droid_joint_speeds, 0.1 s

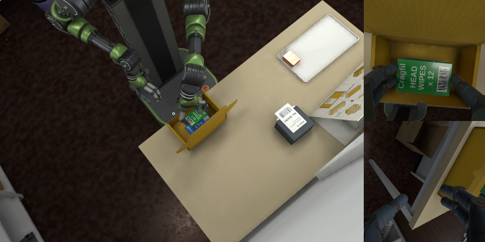R joints -19 -47 125 -20 -74 -2, 268 -217 872, 70 7 -71, 58 52 63, 54, tips 0 -36 145, 12 35 147, -12 35 147. L joints -39 9 95 22 -68 124, 482 -124 938, 26 1 -97, 4 -100 0, 84, tips 0 50 145, 12 -51 146, -12 -51 146. Torso joints 727. Base. Camera 948 -308 2334, -33 8 -94, 61 78 -14

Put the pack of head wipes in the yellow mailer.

[0.00, 0.00, 0.00, 0.00, 0.00, 0.00, 0.57, 0.000, 0.000, 0.000, 0.000, 0.000, 0.000, 0.000, 0.000, 0.000, 0.00, -0.06, -0.33, 0.06, 0.35, -0.16, 0.45, 0.000, 0.000, 0.000, 0.000, 0.000, 0.000, 0.000, 0.000, 0.000, -0.001, 0.000, 0.000, 0.00]
